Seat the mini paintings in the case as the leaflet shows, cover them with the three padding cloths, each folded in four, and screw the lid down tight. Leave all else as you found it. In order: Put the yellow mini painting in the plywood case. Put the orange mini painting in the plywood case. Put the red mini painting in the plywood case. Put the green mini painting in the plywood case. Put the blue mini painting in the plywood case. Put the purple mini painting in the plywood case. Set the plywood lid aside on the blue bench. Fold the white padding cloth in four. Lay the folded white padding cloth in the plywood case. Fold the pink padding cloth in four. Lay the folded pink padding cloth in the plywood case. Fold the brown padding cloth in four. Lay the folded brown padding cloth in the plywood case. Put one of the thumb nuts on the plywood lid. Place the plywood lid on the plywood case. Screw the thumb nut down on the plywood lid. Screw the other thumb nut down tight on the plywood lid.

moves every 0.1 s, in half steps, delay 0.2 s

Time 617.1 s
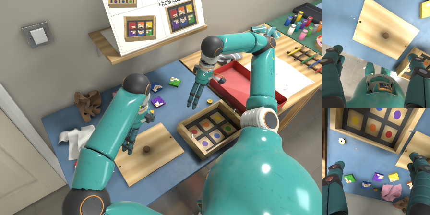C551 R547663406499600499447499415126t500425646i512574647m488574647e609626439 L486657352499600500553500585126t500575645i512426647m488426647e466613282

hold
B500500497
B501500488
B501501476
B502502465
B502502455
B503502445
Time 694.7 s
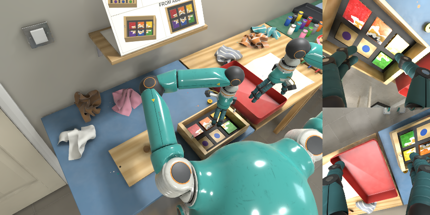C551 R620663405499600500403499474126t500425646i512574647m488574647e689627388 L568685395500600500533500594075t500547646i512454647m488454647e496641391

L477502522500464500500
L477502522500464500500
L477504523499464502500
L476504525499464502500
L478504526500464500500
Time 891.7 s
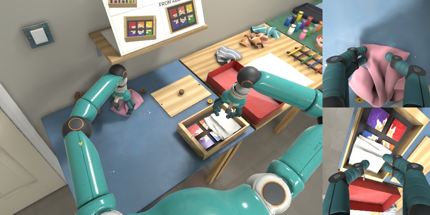C551 R572674388492599511410488543027t500477645i512521647m488521646e642630351 L460706417500600496405501531035t500527646i512474647m488475647e436648348

L500508500
L500512500m500499500
L500500500
hold
hold
hold
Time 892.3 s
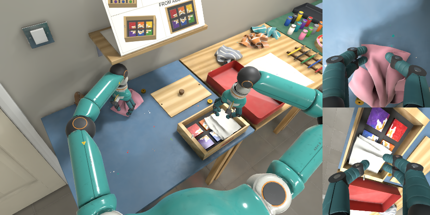C551 R572674388492599511410488543027t500477645i512521647m488521646e642630351 L460706417499600494405501531036t500527645i512474647m488474647e439649350

hold
hold
L500502500
L500504500
L498506499
hold
L500508500
hold
Lt500501500
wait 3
Lt500496501i500506500m500504501
L498510499
Lt500495500m500505500
L500510500t500494500i500506500m500506500
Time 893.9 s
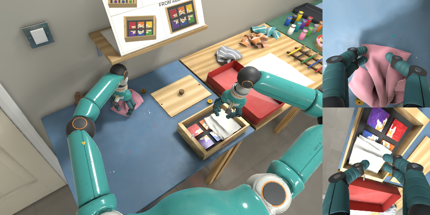C551 R572674388492599511410488543027t500477645i512521647m488521646e642630351 L460707417499600494405501531035t500527645i512475647m488475646e438649350

Lt500494500i500506500m500506500
L500508500t500495500i500506500
Lt500495500i500506500m500505500
Lt500495500i500506500m500505500
Lt500495500i500506500m500505500
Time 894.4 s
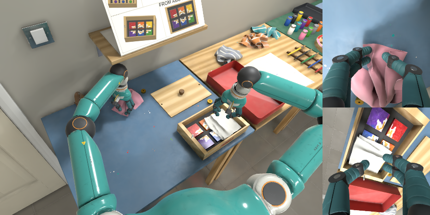C551 R572674388492599511410488543027t500477645i512521647m488521646e642630351 L460707417499600494405501531019t500520646i512484647m488482647e438649350

Lt500495500i500506500m500505500
Lt500495500i500506499m500504500
Lt500495500i500506499m500504500
Lt500495500i500506499m500505500
Lt500495500i500505500
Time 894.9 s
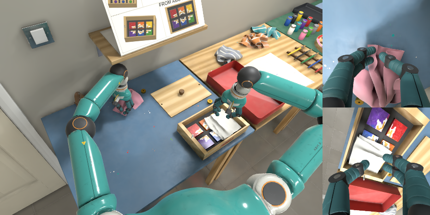C551 R572674388492599511410488543027t500477645i512521647m488521646e642630351 L460707417499600494405501531006t500513646i512492647m488488646e438649350

Lt500499500i500505500m500505500
L498510499m500505500
Lt500500499m500506499
L498510499i500502499m500506500
Li500502499m500506499
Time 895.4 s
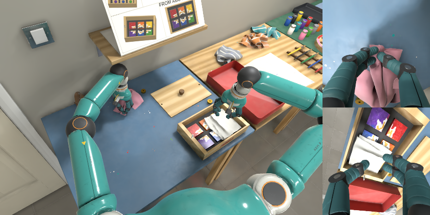C551 R572674388492599511410488543027t500477645i512521647m488521646e642630351 L460707417499600494405501531000t500511646i512497647m488494647e439649350

Lt500496498i500504498m500503498
L496508501t500487494i500511495m500509495
Lt500479489i500517491m500515492
Lt500477487i500519489m500517491
L498508499t500478488
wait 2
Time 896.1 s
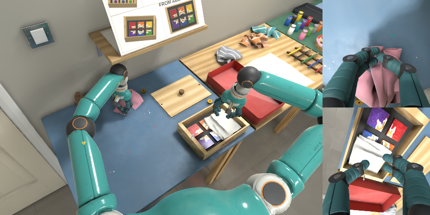C551 R572674388492599511410488543027t500477645i512521647m488521646e642630351 L460707417499600494405501531000t500509644i512499646m488498645e438649350

L500508500
hold
L498510499
hold
L498508499
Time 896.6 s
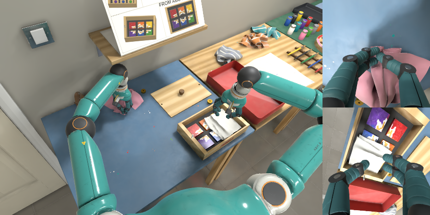C551 R572674388492599511410488543027t500477645i512521647m488521646e642630351 L460707417499600494405501531000t500509644i512499646m488498645e438649350

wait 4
L500510500
hold
hold
L502500490506500502500
L503488480516502504500
L506474466521506506500
L512460455523510506500
L515454448521514506500
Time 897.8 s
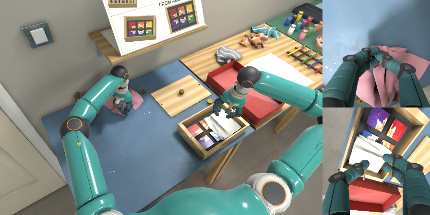C551 R572674388492599511410488543027t500477645i512521647m488521646e642631351 L460706415497600500405498531000t500508644i512499646m488499645e433647347

L515450446517516506500
L514446450514518507500
L514444454511520506500
L515440459506522506500
L513438464506524506500
